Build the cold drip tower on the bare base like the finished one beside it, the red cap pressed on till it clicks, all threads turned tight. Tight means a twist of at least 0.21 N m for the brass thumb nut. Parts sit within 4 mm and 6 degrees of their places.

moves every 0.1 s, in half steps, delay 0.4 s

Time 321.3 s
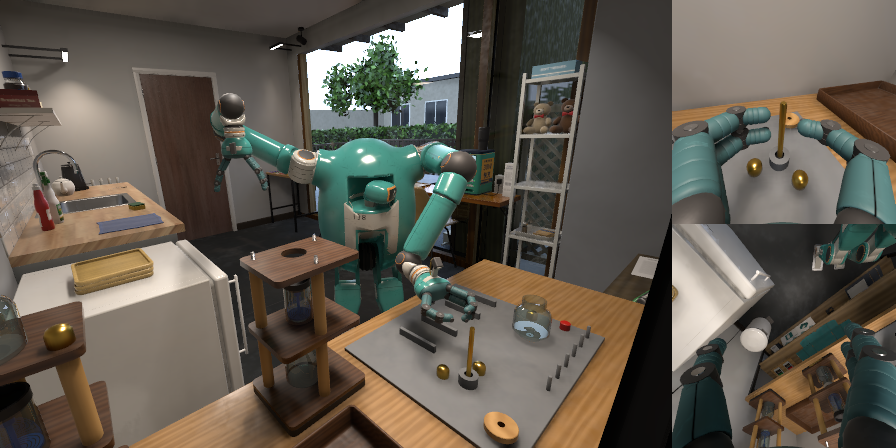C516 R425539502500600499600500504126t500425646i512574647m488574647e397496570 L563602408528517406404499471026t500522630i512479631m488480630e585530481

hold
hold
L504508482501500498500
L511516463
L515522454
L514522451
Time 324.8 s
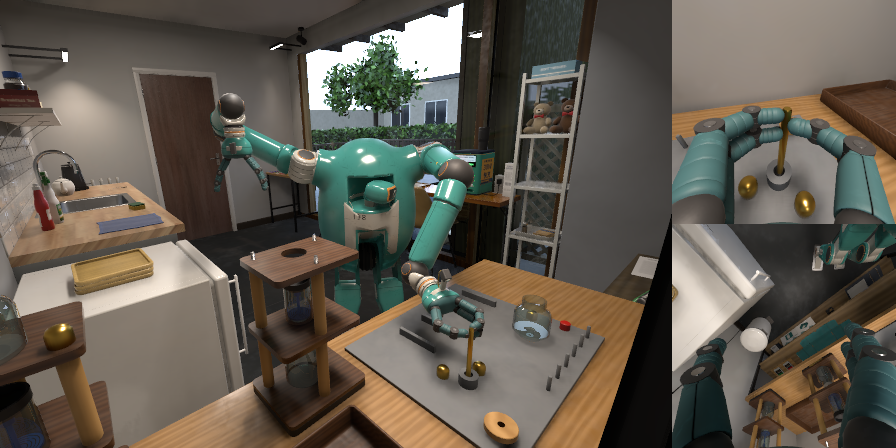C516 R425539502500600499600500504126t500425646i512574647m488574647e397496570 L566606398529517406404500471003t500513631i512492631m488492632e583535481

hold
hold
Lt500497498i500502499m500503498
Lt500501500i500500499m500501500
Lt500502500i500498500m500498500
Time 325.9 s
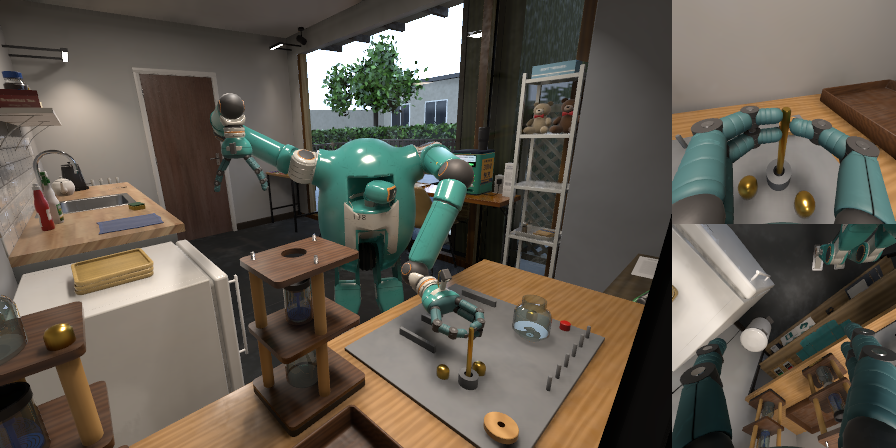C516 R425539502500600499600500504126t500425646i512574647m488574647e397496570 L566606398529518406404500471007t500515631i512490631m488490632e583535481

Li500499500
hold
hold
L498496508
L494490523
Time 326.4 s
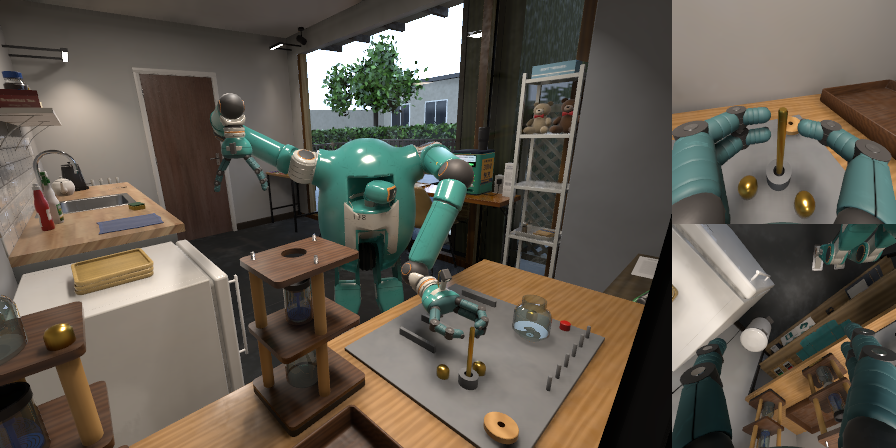C516 R425539502500600499600500504126t500425646i512574647m488574647e397496570 L566606398529517406404500471026t500522629i512479631m488479631e583535481

L489484534
L488482541
L489484539
L490486531
L493490521
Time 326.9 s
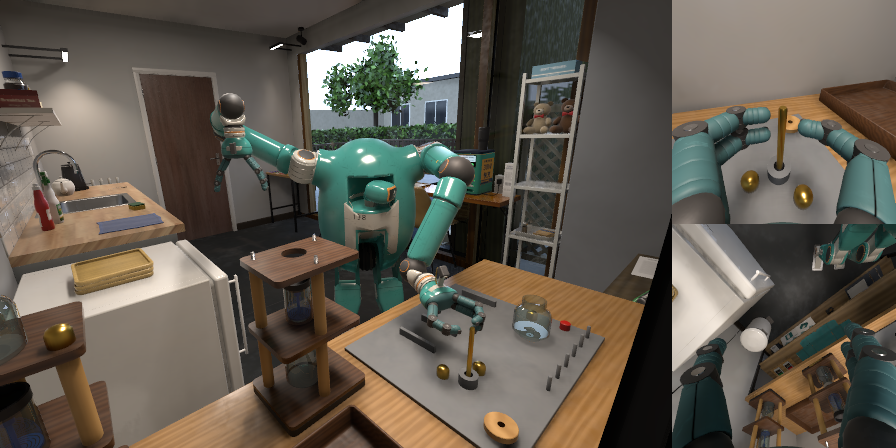C516 R425539501500600499600500504126t500425646i512574647m488574647e397496570 L565604401528517406404500471026t500523629i512479631m488479631e583534481

hold
hold
hold
hold
hold
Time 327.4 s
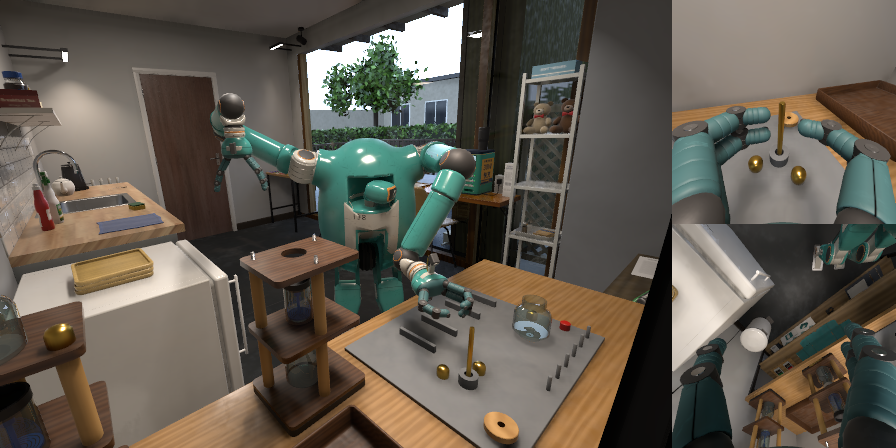C516 R425539502500600499600500504126t500425646i512574647m488574647e397496570 L562600409528518406404500471026t500523629i512479631m488479631e584528481

L507510485
L513520466500498500500
L516524457
L515520454
L513516462
L509512471
L505506485
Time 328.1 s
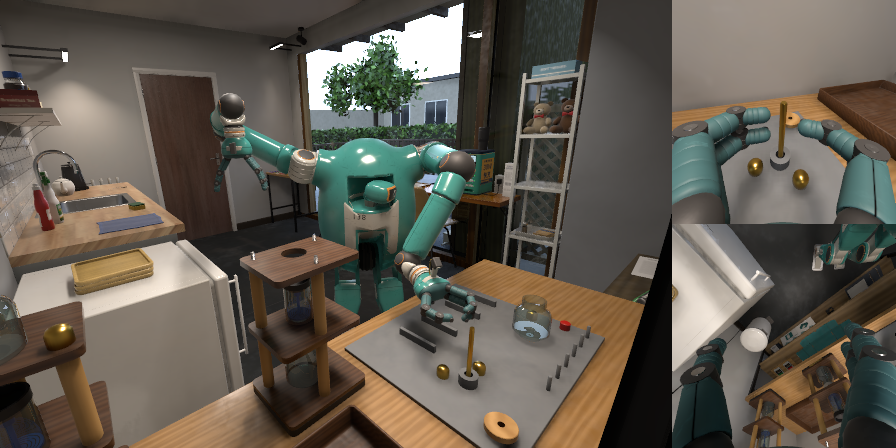C516 R425539502500600499600500504126t500425646i512574647m488574647e397496570 L564603406529517406405500470026t500523629i512479631m488479631e584531481

hold
hold
hold
hold
L497496505
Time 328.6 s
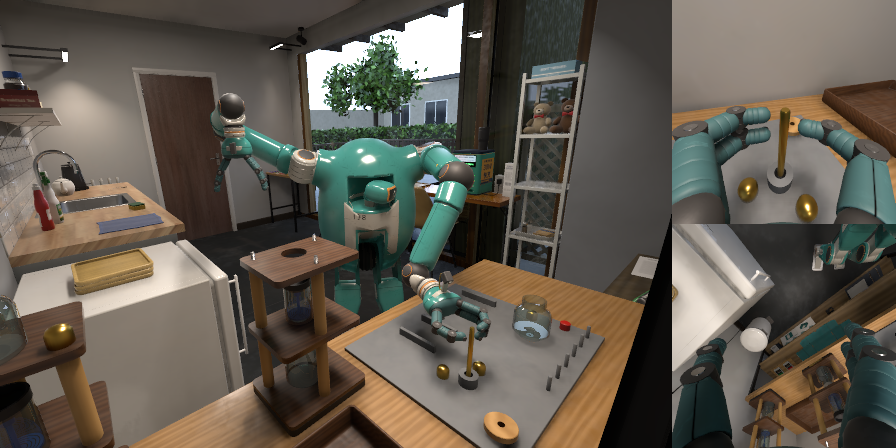C516 R425539502500600499600500504126t500425646i512574647m488574647e397496570 L567607397530517406405500470026t500523629i512479631m488479631e584537481

L496494509
hold
L499498502
hold
hold
hold
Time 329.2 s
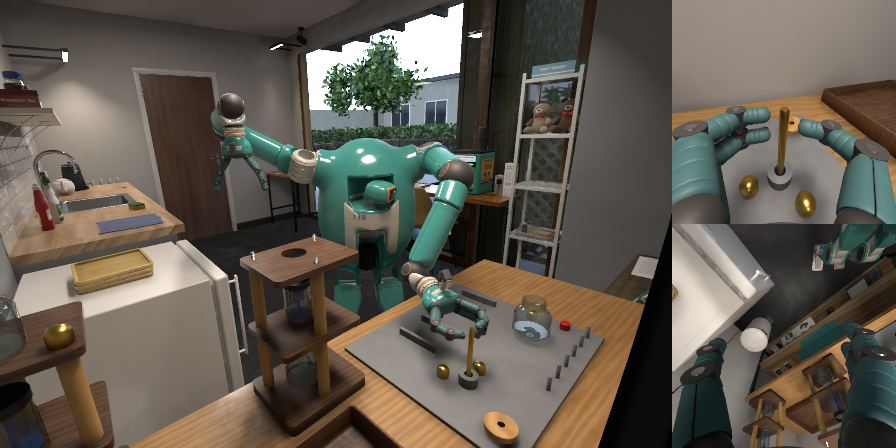C516 R425539502500600499600500504126t500425646i512574647m488574647e397496570 L566606398529518406405500470026t500523629i512479631m488479631e584536481

Lt500494500i500505500m500505500
hold
Li500505500m500505500
Lt500497500i500505500m500505500
Lt500498500i500505500m500505500
Lt500498500i500505500m500505500
Lt500497500i500505500m500505500
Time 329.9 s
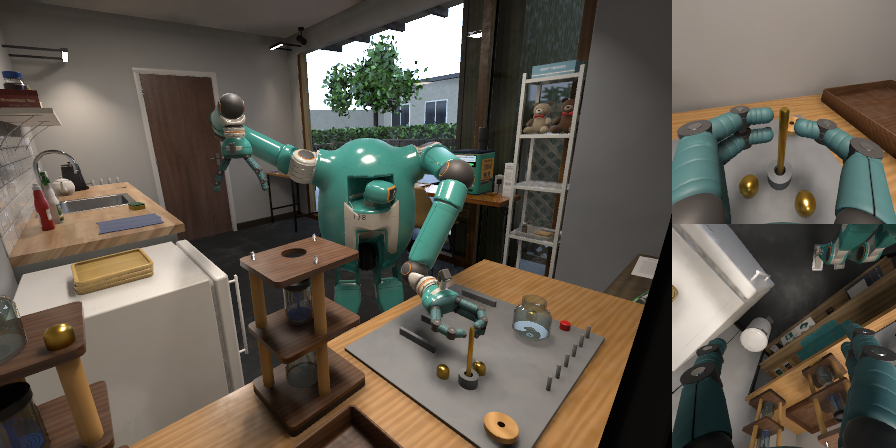C516 R425539502500600499600500504126t500425646i512574647m488574647e397496570 L566606398529517406405500470018t500518629i512483631m488483631e584536481

Lt500496500i500505500m500505500
Lt500496500i500505500m500505500
Lt500496500i500505500m500505500
Lt500500499i500501499m500500499
Lt500498497i500502498m500501498
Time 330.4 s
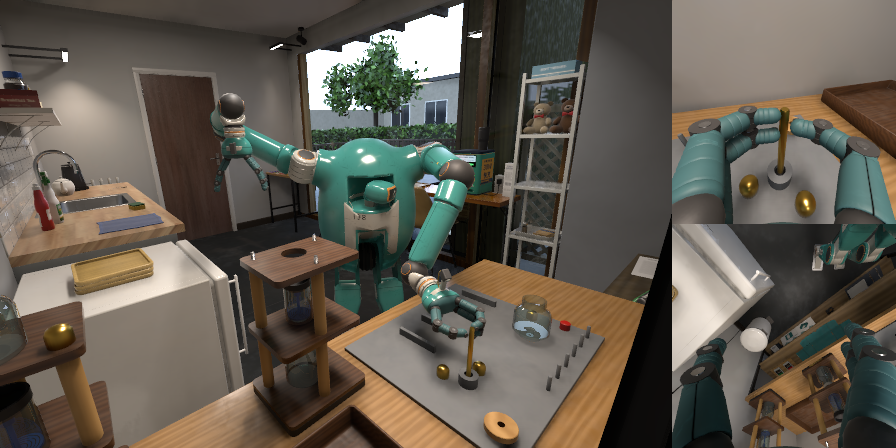C516 R425539502500600499600500504126t500425646i512574647m488574647e397496570 L566606398529517406405500470008t500514630i512489631m488490631e584536481

Lt500496496i500503497m500502497
Lm500502499
Li500503499m500503500
hold
hold
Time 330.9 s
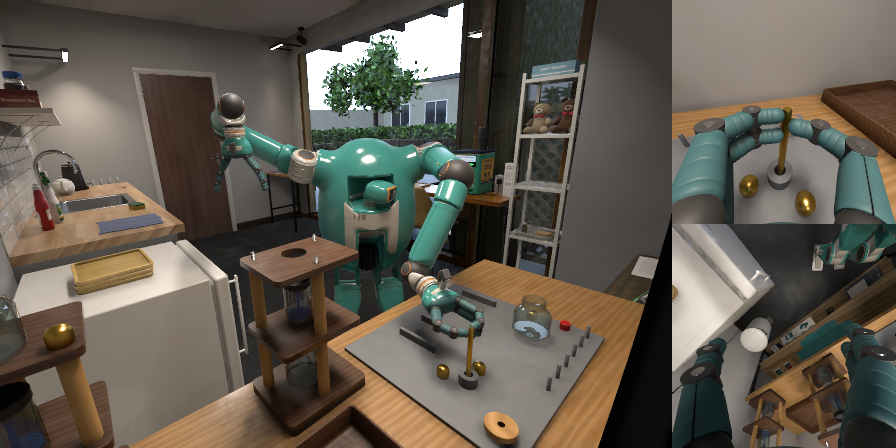C516 R425539502500600499600500504126t500425646i512574647m488574647e397496570 L566606398529517406405500470003t500513630i512492631m488492630e584536481

Lm500503499
hold
hold
Lt500498499i500502499m500501499
Lt500499500i500501500m500501500
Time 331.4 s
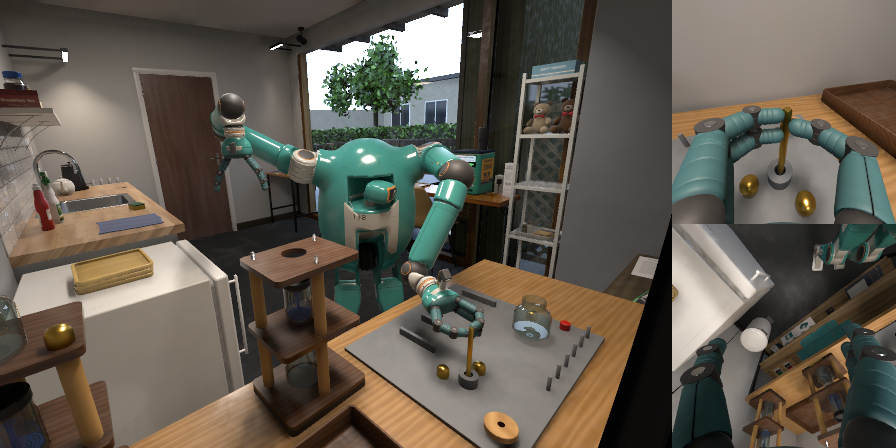C516 R425539502500600499600500504126t500425646i512574647m488574647e397496570 L566606398529518406405500470003t500513630i512492631m488493631e584536481

Lt500502500i500498500m500498500
Lt500503500i500497500m500497500
Lt500505500i500495500m500495500
Lt500510500i500488500m500488500
Lt500507500m500489500
Lt500504500
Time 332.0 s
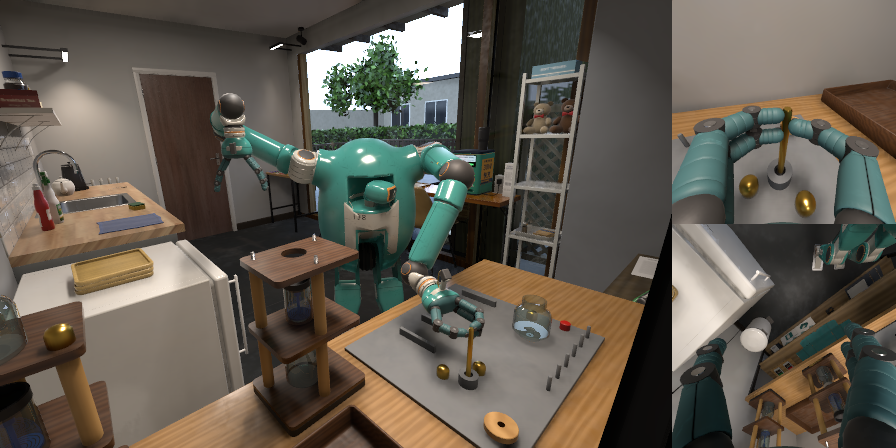C516 R425539502500600499600500504126t500425646i512574647m488574647e397496570 L566606398529518406405500470005t500514630i512492631m488492630e584536481

hold
hold
hold
hold
L496496509
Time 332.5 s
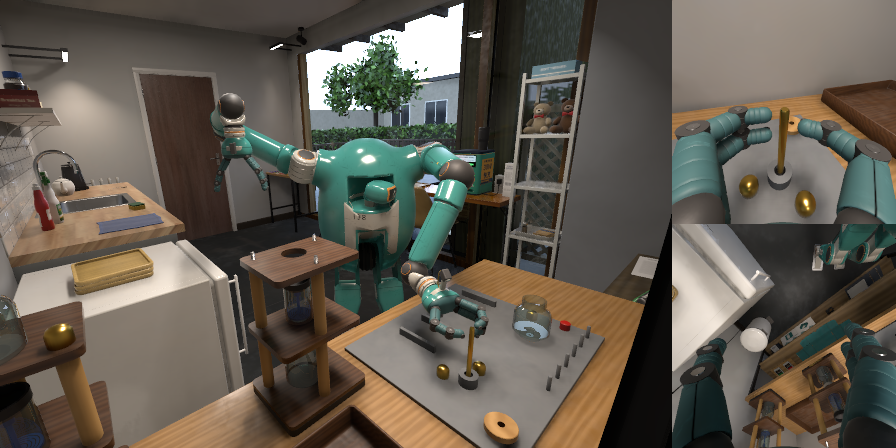C516 R425539502500600499600500504126t500425646i512574647m488574647e397496570 L566606398529517406405500470025t500522630i512480631m488480630e584536481

L492490523
L490484535
L489482539
L489484537
L489486533
L494490523
hold
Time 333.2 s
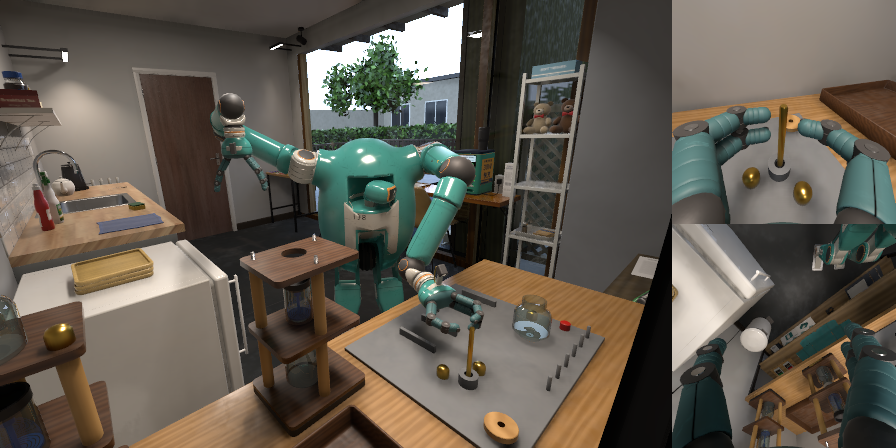C516 R425539502500600499600500504126t500425646i512574647m488574647e397496570 L565604402529518406405500470026t500523630i512479631m488479630e584533481

hold
hold
hold
hold
L507510481
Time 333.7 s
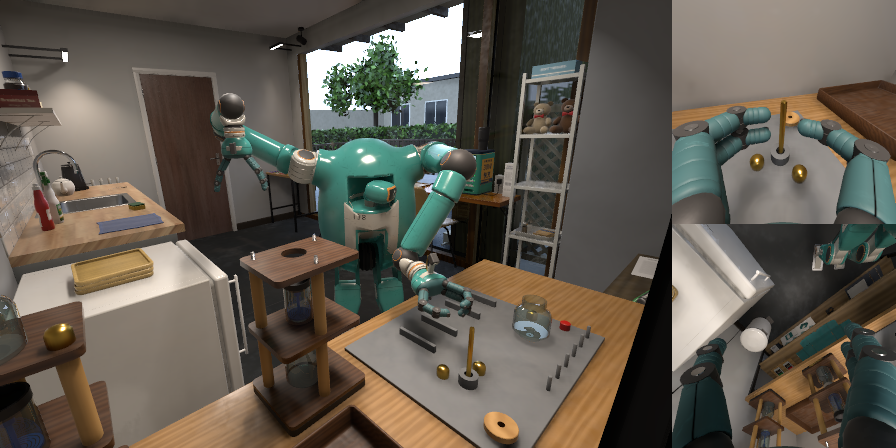C516 R425539502500600499600500504126t500425646i512574647m488574647e397496570 L563600410529518406405500470026t500523630i512479631m488479630e584529481

L513518462e496518500
L514522456
L513520458
L512516464
L511514472
hold
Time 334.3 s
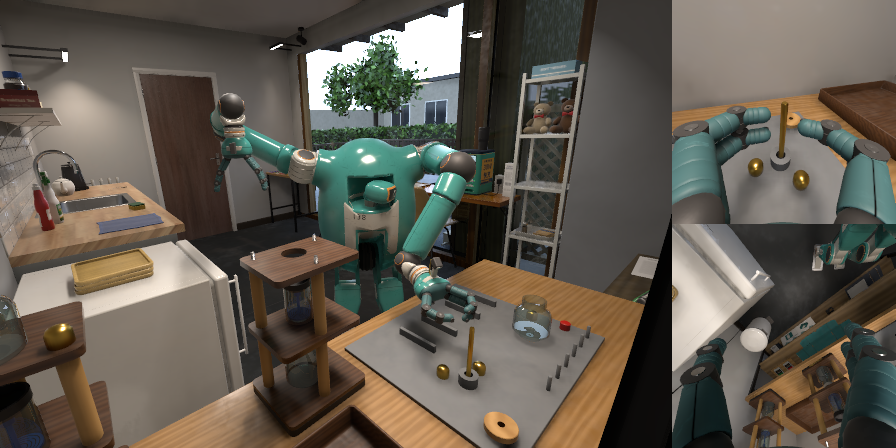C516 R425539502500600499600500504126t500425646i512574647m488574647e397496570 L564602405530517406405500470026t500523630i512479631m488479630e584531481

L502502496
hold
L500500500
hold
hold
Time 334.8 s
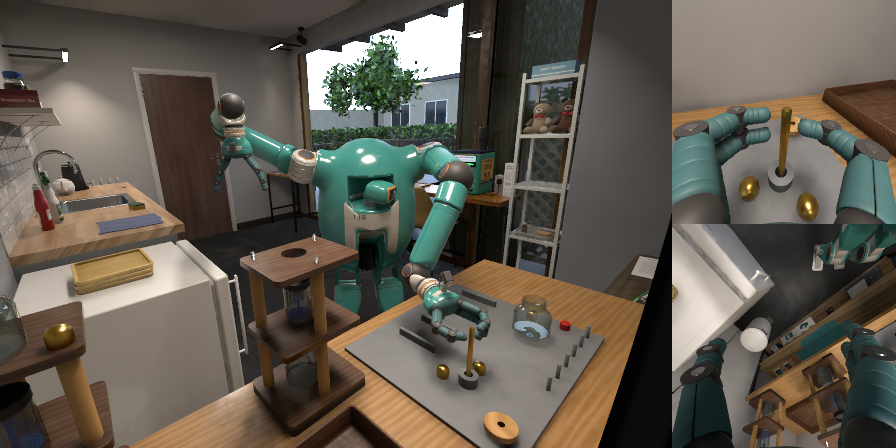C516 R425539502500600499600500504126t500425646i512574647m488574647e397496570 L567607397530517406405500470026t500523630i512479631m488479630e584537481

Lt500493499i500506499m500505500
hold
Lt500494500m500505500
Li500505500m500505500
Lt500498500i500505500m500505500
Lt500498500m500505500
Lt500497500i500505500m500505500
Lt500496500i500505500m500505500
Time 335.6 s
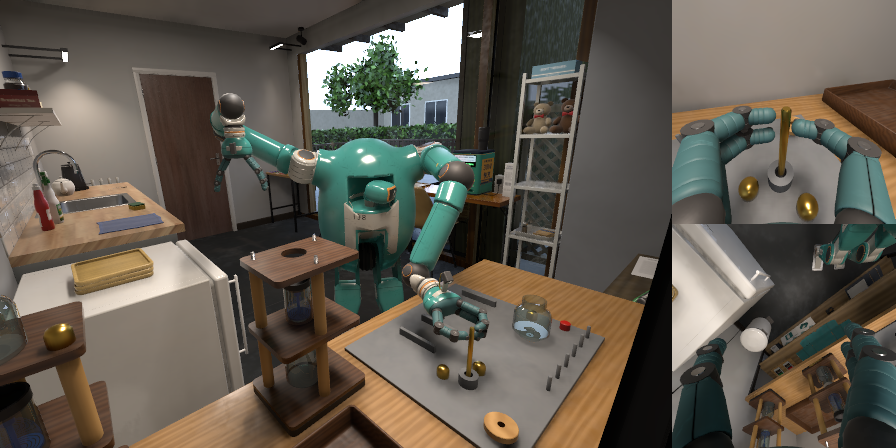C516 R425539502500600499600500504126t500425646i512574647m488574647e397496570 L567607397529517406405500470014t500516629i512485630m488484630e584537481

Lt500496500i500505500m500505500
Lt500501500i500499500m500505500
Lt500500499i500501499m500500499
Lt500496497i500504498m500502498
Lt500495497m500502498
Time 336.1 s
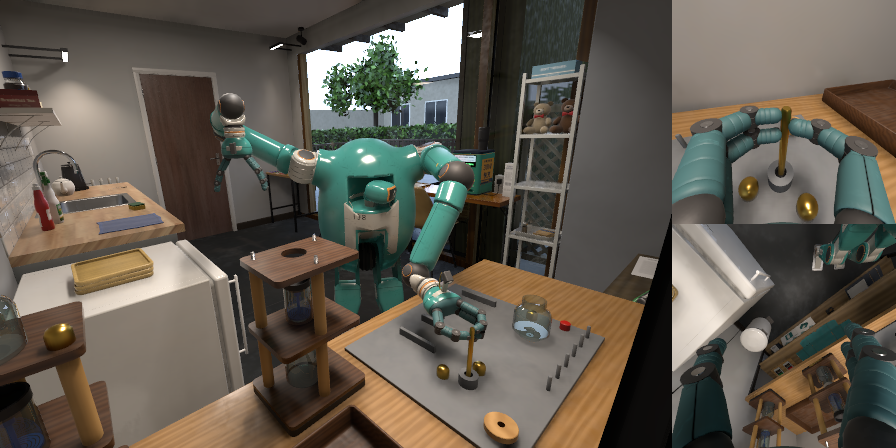C516 R425539502500600499600500504126t500425646i512574647m488574647e397496570 L567607397529517406405500470004t500513630i512491631m488491631e584537481

Lt500497500i500503500m500502501
Lt500497502i500502501
Lt500497502m500501501
Lt500501500
Lt500498499i500503499m500503499
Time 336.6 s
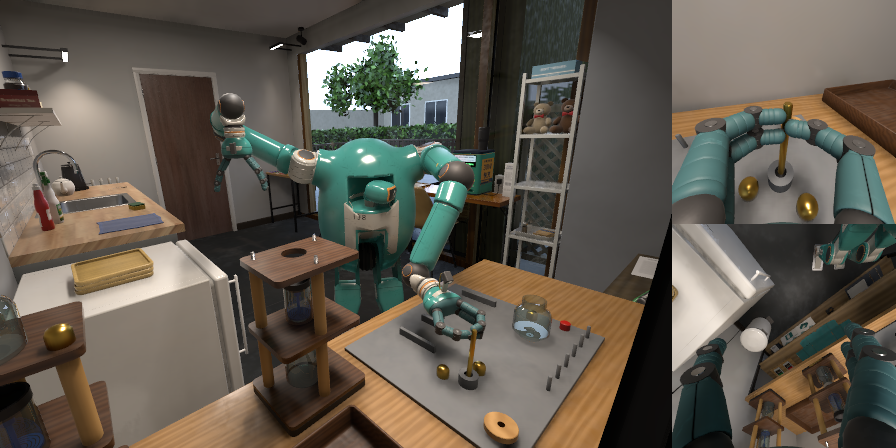C516 R425539502500600499600500504126t500425646i512574647m488574647e397496570 L567607397529517406405500470000t500509628i512494630m488495629e584537481

Lt500497497i500504498m500504498
Lt500496498
hold
hold
Lt500499499i500500499m500500499
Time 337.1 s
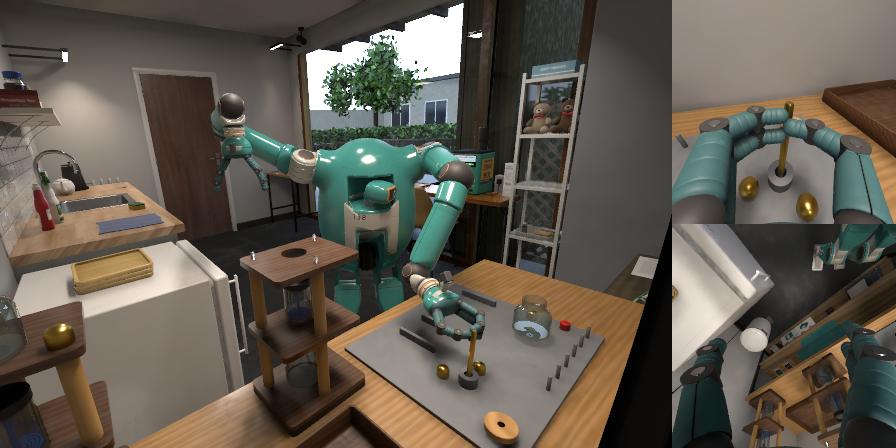C516 R425539502500600499600500504126t500425646i512574647m488574647e397496570 L567607397529517406405500470000t500507629i512496630m488497630e584537481

Lt500506501i500493501m500493501
Lt500513502i500490500m500490500
Lt500515503i500485501m500485501
Lt500511502i500487501m500487501
Lt500506500
Li500495500m500495500
Lt500501499
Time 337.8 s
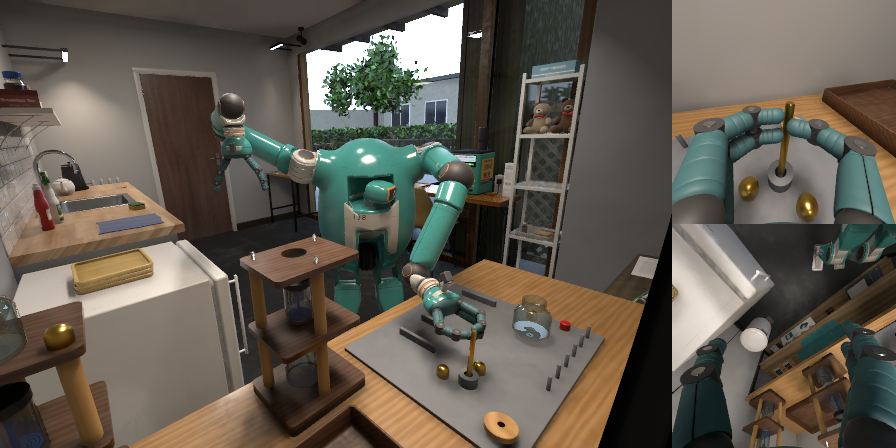C516 R425539502500600499600500504126t500425646i512574647m488574647e397496570 L567607397529517406405500470006t500514630i512491630m488491630e584537481

Lt500500499
hold
hold
hold
hold
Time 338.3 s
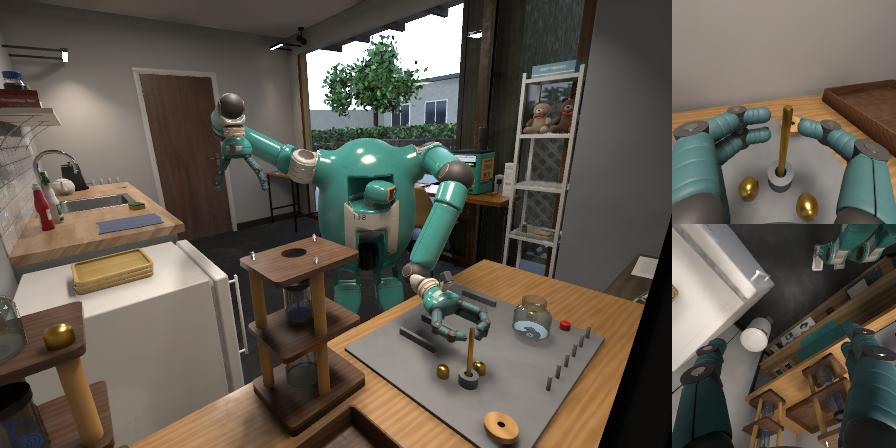C516 R425539502500600499600500504126t500425646i512574647m488574647e397496570 L567607397529517406405500470026t500522630i512479631m488479631e584537481

hold
hold
hold
hold
L499500497
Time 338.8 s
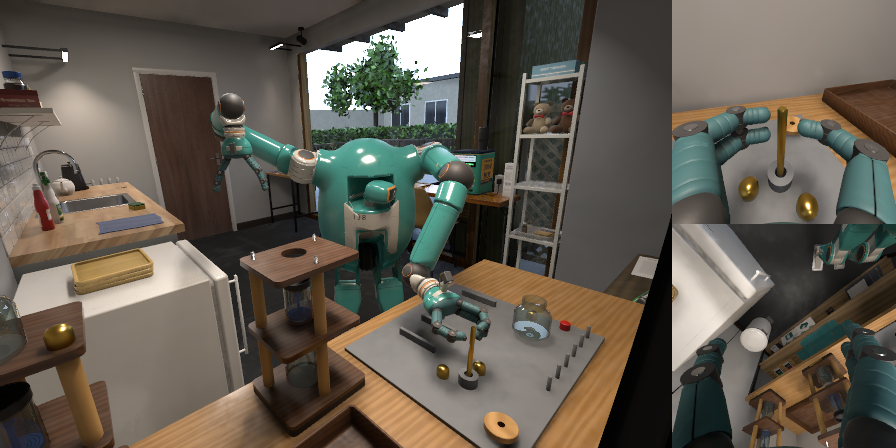C516 R425539502500600499600500504126t500425646i512574647m488574647e397496570 L567607397529517406405500470026t500522629i512479631m488479631e584537481

L500502496
L501502494
hold
hold
L500500500
